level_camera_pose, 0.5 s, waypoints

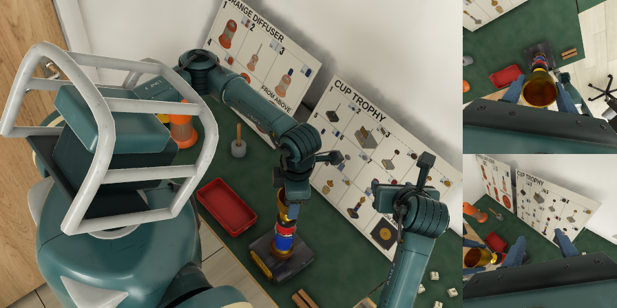R 329 906 598, 4 68 73, 100 0 -5, 59. L 130 986 614, 0 100 0, 4 0 -100, 57. Base. Camera 2021, 0 80 60, 100 0 0
R582726400504568573600500495059 L532747404500600500504500400057 B500500500

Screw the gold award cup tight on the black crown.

R583727400 L532748403500600499412499452048
